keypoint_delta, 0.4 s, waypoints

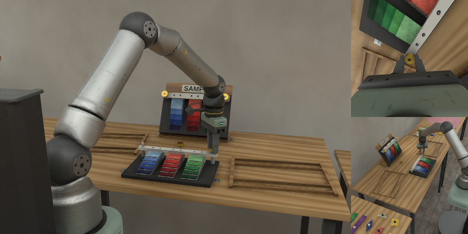R 128 460 1176, 0 100 0, -36 0 93, 27. Base. Camera 533, 0 28 96, 100 1 0

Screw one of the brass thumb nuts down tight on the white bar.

R500501500462500511538500489 B500500500
